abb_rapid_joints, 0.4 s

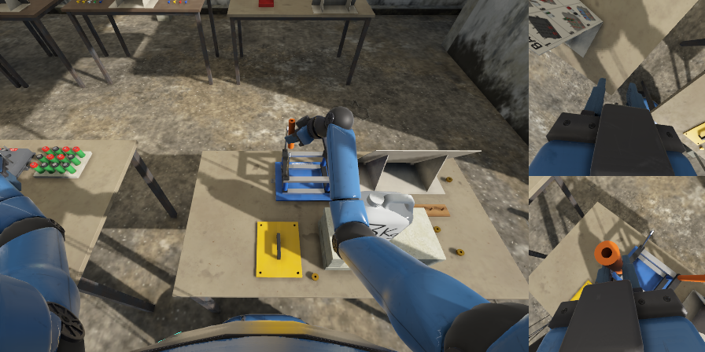R joints -1 31 84 28 -84 -43, 708 -96 374, 47 48 -74, 75 -66 5, 21. L joints 52 50 65 -5 -105 -27, 467 732 411, 5 19 -98, 45 -88 -15, 40. Torso joints 783. Base. Head 0 54. Camera 103 0 979, 58 0 -81, 0 -100 0
T_ROB_R: MoveAbsJ [-1.4,31.4,84.1,27.9,-83.6,-43.1], vmax, fine, tool0;
T_ROB_R: g_MoveTo 21.2;
T_ROB_L: MoveAbsJ [51.6,50.5,65.5,-4.7,-105.5,-26.8], vmax, fine, tool0;
T_ROB_L: g_MoveTo 40.1;
Set_torso [783.2];
Set_base [0.0,0.0,0.0];
Set_head [0.1,54.3];

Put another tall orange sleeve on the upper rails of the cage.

T_ROB_R: MoveAbsJ [-1.8,30.3,84.7,26.9,-83.3,-38.9], vmax, fine, tool0;
T_ROB_R: g_MoveTo 0.1;
Set_base [0.0,0.1,0.0];
